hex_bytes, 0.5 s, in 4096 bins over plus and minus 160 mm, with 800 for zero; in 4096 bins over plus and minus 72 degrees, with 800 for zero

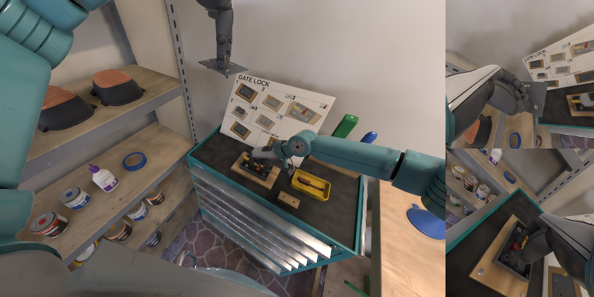R 143 509 370, 0 100 0, -80 0 60, 12, tips 16 27 125, 16 66 125, 6 43 67. L 0 119 403, 0 100 0, -8 0 -100, 17, tips 15 -29 124, 24 -62 125, 6 -61 125. Base. Camera 543, 0 73 69, 100 0 0

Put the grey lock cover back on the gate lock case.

7A6786658804833800DEF8008008008008008008017FA8277FF7FD818800800800F988008008007F08128018027F380D800800800
